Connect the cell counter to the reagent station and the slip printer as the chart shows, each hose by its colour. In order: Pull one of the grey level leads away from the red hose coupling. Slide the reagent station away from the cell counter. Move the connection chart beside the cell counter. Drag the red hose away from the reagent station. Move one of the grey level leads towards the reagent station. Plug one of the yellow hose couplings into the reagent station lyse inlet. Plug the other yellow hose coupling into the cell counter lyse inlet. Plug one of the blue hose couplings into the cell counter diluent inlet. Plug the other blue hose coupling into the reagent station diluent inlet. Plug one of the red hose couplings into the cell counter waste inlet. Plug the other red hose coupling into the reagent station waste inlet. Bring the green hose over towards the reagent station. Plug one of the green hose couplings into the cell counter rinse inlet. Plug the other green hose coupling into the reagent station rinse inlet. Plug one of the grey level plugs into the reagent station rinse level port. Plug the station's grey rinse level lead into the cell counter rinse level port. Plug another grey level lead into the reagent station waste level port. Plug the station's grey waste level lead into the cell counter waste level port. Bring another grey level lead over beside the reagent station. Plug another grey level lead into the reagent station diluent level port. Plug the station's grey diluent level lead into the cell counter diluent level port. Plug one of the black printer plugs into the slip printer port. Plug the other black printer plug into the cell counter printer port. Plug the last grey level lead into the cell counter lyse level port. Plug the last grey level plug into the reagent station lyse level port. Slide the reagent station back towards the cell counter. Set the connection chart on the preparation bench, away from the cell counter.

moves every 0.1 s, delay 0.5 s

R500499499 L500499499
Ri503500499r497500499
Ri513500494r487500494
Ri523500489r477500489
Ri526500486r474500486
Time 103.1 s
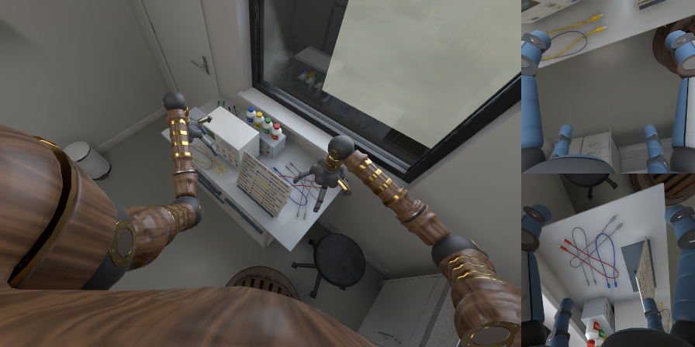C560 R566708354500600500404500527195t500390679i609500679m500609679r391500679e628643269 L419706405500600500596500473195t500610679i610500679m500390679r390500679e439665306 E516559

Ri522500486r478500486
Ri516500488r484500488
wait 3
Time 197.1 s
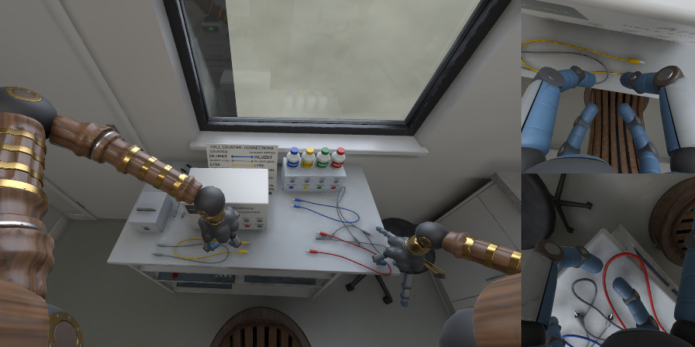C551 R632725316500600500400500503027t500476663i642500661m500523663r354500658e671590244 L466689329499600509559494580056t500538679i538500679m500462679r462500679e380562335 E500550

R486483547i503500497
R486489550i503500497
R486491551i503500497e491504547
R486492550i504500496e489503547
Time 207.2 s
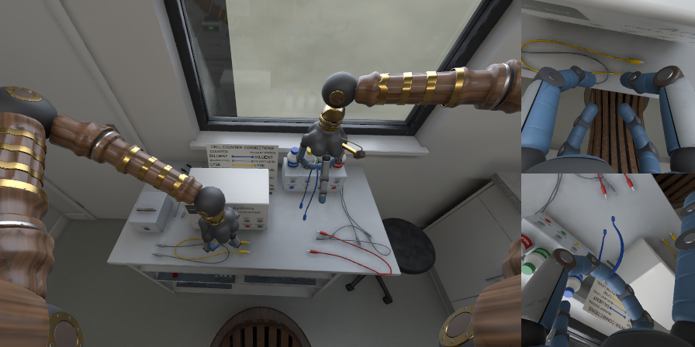C551 R548641367500600500400500503000t500492662i629500671m500509662r384500677e639546320 L466689328499600509559494580056t500538679i538500679m500462679r462500679e381562334 E500550

R544520498e521510475
R543520498e517510477
R542521498e515511479
R541522499e513512481
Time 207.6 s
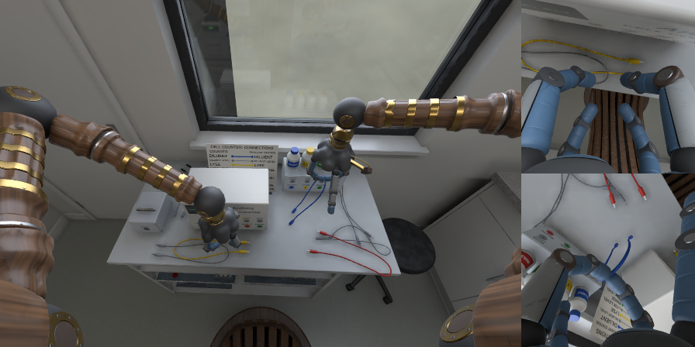C551 R563655367499600500400500503000t500492662i629500671m500509662r384500677e647554312 L466689328499600509559494580056t500538679i538500679m500462679r462500679e381562334 E500550

R540523499e511512483
R539526498e511515482
R538526499e509515485 Le500500500
R537527498e507515488
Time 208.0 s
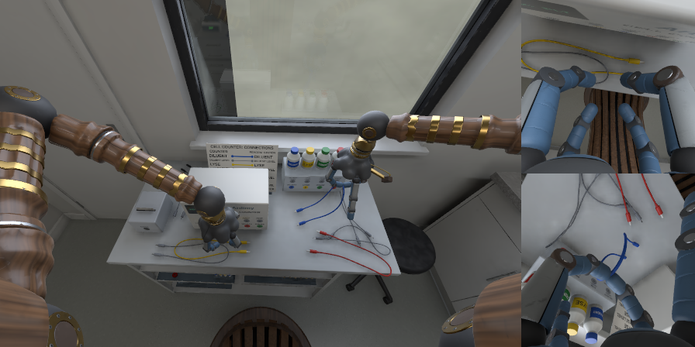C551 R582664367499600500400499503000t500492662i629500671m500509662r384500677e655558301 L466689328499600509559494580056t500538679i538500679m500462679r462500679e380562334 E500550

R536528499
R535531499
R534531499
R533532499e502519493
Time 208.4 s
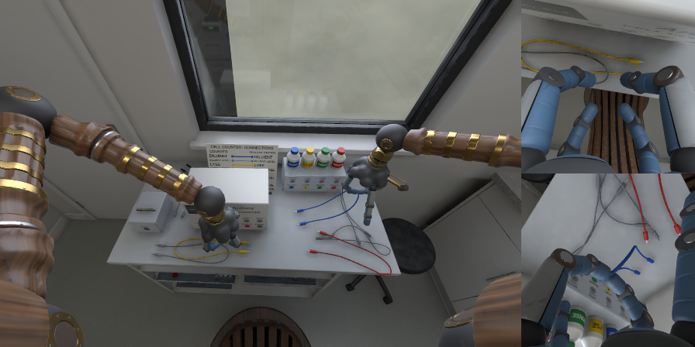C551 R600676367499600500400499503000t500492662i629500671m500509662r384500677e661564292 L466689328499600509559494580056t500538679i538500679m500462679r462500679e380562334 E500550

R531534498e500520496
R529536499e499524496
R527538499e497526499
R524538499e496525500
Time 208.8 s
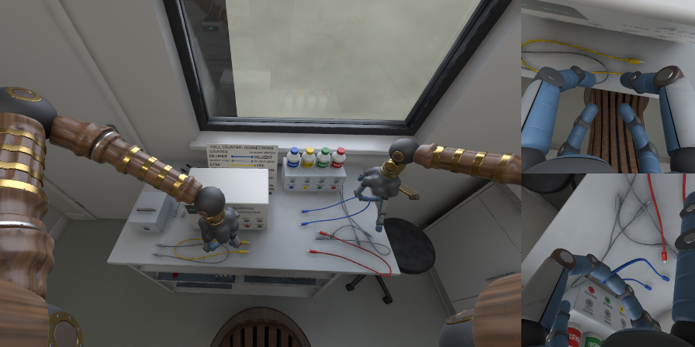C551 R616690367499600499400499503000t500492662i629500671m500509662r384500677e663572286 L466689328499600509559494580056t500538679i538500679m500462679r462500679e380562334 E500550

R521538499e494526503
R516536499e493526504
R510529499e493521504
R505520499
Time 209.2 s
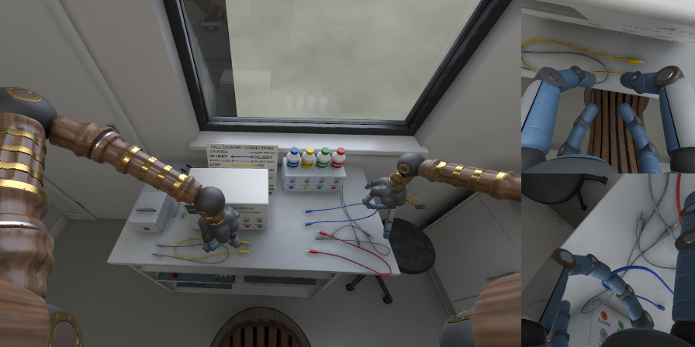C551 R629706367499600499400499503000t500492662i629500671m500509662r384500677e663582284 L466689329499600509559494580056t500538679i538500679m500462679r462500679e380562335 E500550

R502509499
hold
hold
hold
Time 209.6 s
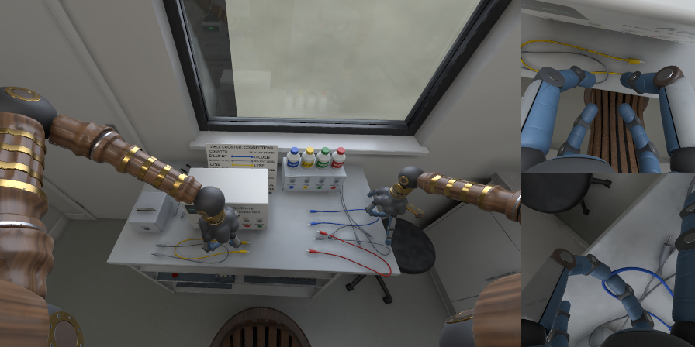C551 R637722367499600499400499503000t500492662i629500671m500509662r384500677e661592284 L466689328499600509559494580056t500538679i538500679m500462679r462500679e380562334 E500550

hold
hold
hold
R500499499
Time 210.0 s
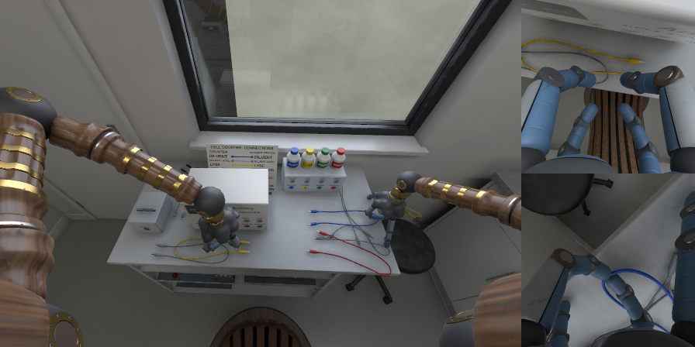C551 R638725367500600500400500503000t500492662i629500671m500509662r384500677e660594284 L466689329499600509559494580056t500538679i538500679m500462679r462500679e380562335 E500550

hold
hold
hold
Rt500505495i501500499m500491492r497500499 L499494500
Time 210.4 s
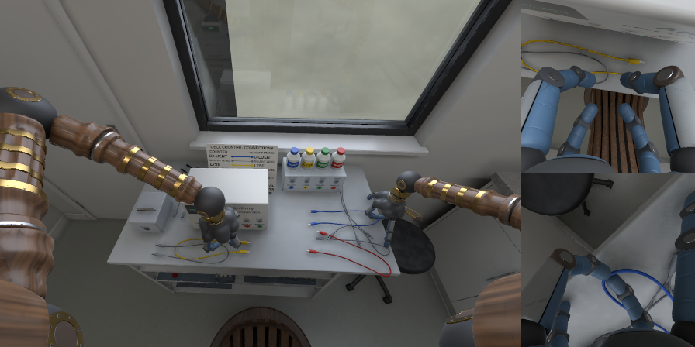C551 R638725367500600500400500503000t500492662i629500671m500509662r384500677e660594284 L466689329499600509559494580056t500538679i538500679m500462679r462500679e380562334 E500550

Rt500498498i506500496m500499497r494500497 L499486501
Rt500490500i510500492m500509500r483500490 L499479503
R499496499t500487501i512500491m500512501r478500487 L499473505
R499485499t500488502i509500493m500513502r479500486 L499469504
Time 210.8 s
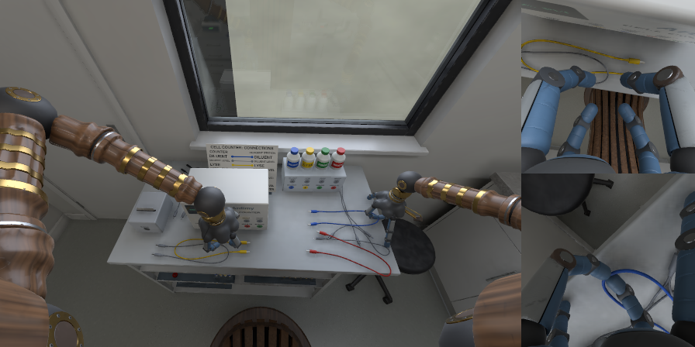C551 R638725367500600500400500503000t500492662i629500671m500509662r384500677e660594284 L466689329499600509559494580056t500538679i538500679m500462679r462500679e380562334 E500550

R500472499t500494501m500507501r485500488 L499467505
R502459496500503500500t500499500i505500496r493500494e508476495 L498467506
R504451491500507500500i505500496r495500496e511469488 L498467507
R500452485500509501500i505500496r495500496e511469484 L498467510
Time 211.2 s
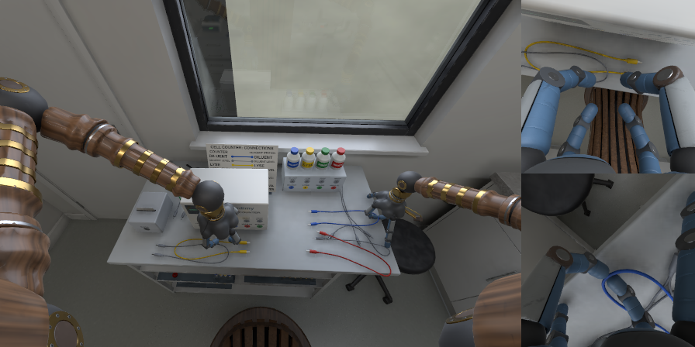C551 R638725367500600500400500503012t500483662i633500668m500515661r369500669e660594284 L466681330499600509559493580056t500538679i538500679m500462679r462500679e379554333 E500550

R491459480499511501500i505500496r497500497e509473484 L498469513501499499500e492482488
R473472478499512500500i505500495e505482491 L498475515503496497500e481500486
R456482479499513500500r498500498e501491498 L497480517506494495500e478505485
R447487481499514500500i504500496e499498504 L496485518507493494500
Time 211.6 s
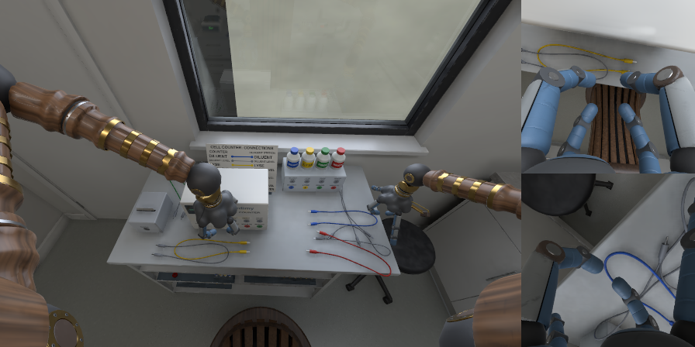C551 R639709366500600500400500508025t500478663i639500664m500522663r357500660e665583280 L465666333499600509559493580056t500538679i538500679m500462679r462500679e378540329 E500550

R446490483500515500500r496500496e497501509 L496489518507493493500
R447492483500515501500i505500496 L497493517507493493500
R448493483499515501500i505500496 L498495516507494493500
R448494483499516501500i505500496 L498496516507494493500
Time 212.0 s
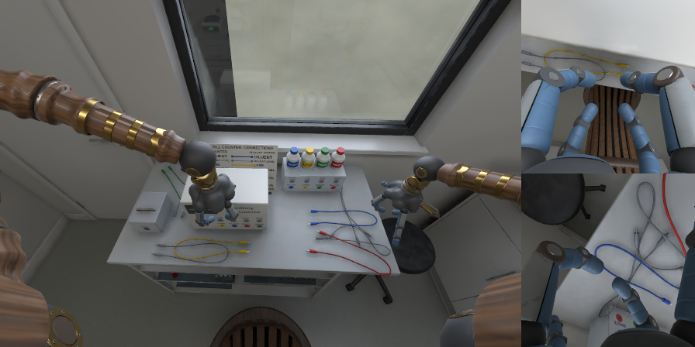C551 R629696357500600500403500526024t500478663i642500662m500522663r357500660e667574275 L465654340502599514555487583056t500538679i538500679m500462679r462500679e371536323 E500550

R446494484500516500500i502500498e491515520 L497498516507493492500
R446494484500516500500e490515522 L497499516507493492500
R446495484499517501500e488519523 L497500515507494492500
R446496485499517501500e485524525 L497501515507494492500
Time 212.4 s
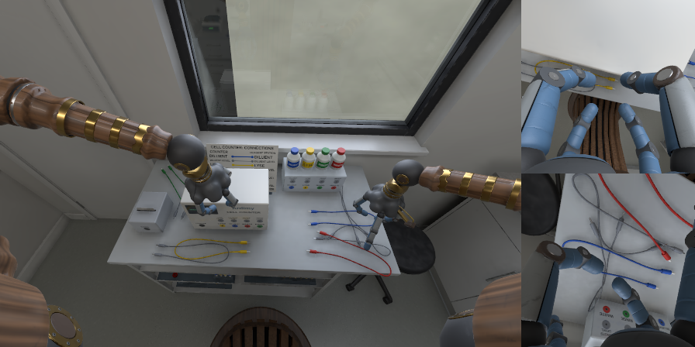C551 R606692350500600500412500547024t500478663i644500659m500522663r357500660e667576277 L464651349510597524544474586056t500538679i538500679m500462679r462500679e364538317 E500550

R446496485500517500500e482526528 L497501515507493492500
R447497485500517500500e479527529 L498501515506494492500
R447497486500517500500e475529530 L498501516506494491500
R447498486500517500500e471531531 L498502516506494491500
